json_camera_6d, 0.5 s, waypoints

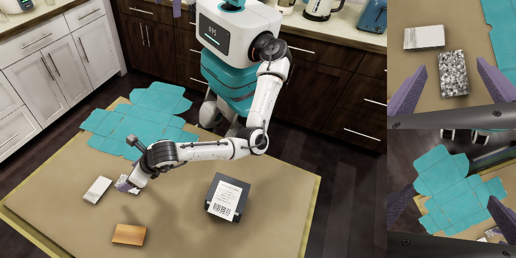R -91 -428 829, 0 67 74, 53 63 -57, 128. L -219 161 806, -56 37 74, 36 -70 62, 86. Base. Camera 1632, 0 -67 -75
{"right": {"position": [-0.091, -0.428, 0.829], "rotation": [0.851, -0.393, 0.348, 0.525, 0.633, -0.569], "gripper": 0.128}, "left": {"position": [-0.219, 0.161, 0.806], "rotation": [-0.747, -0.612, -0.258, 0.355, -0.696, 0.623], "gripper": 0.086}, "base": [0.000, 0.000, 0.000]}

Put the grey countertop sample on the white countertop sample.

{"right": {"position": [-0.091, -0.428, 0.829], "rotation": [0.851, -0.393, 0.348, 0.525, 0.633, -0.569], "gripper": 0.128}, "left": {"position": [-0.224, 0.182, 0.829], "rotation": [-0.745, -0.616, -0.255, 0.361, -0.695, 0.622], "gripper": 0.086}, "base": [0.000, 0.000, 0.000]}
